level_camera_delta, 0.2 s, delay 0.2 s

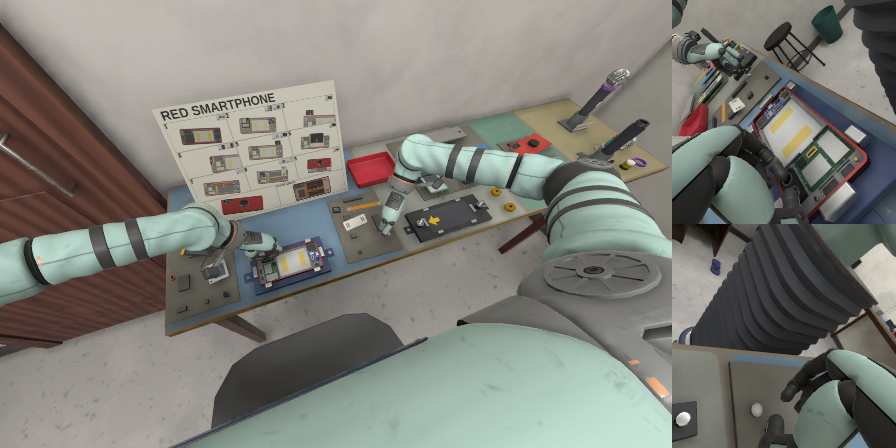R 151 556 337, 0 100 0, -51 0 -86, 8, tips 15 25 91, 15 54 92, 5 37 62. L -162 565 250, -4 100 -2, -94 -5 -34, 4, tips 14 -27 90, 15 -50 90, 5 -37 62. Base. Head -20 54. Camera 584, 2 85 53, 100 -2 0

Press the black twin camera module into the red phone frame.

R500500500t500500500i500500500m500500500 L499516499500500500496t500498498i500503500m500500498 B500500500
